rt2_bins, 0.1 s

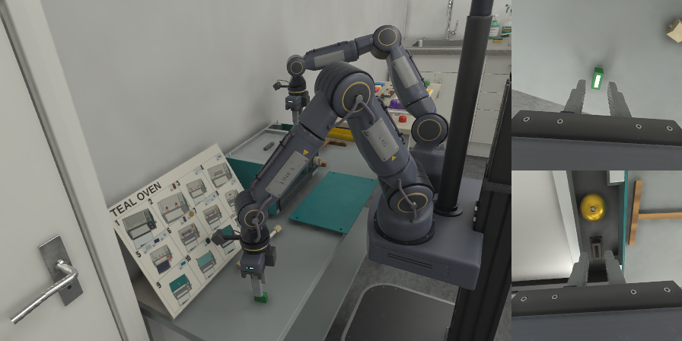R 520 -144 191, 0 0 -100, 0 -100 0, 24. L 320 504 22, 0 -1 -100, 31 -95 0, 32. Base. Camera -62 1040 667, 50 -74 -45, -85 -52 -9

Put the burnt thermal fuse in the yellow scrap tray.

0 127 128 125 129 127 128 199 128 127 125 129 128 122 180 128 128 128
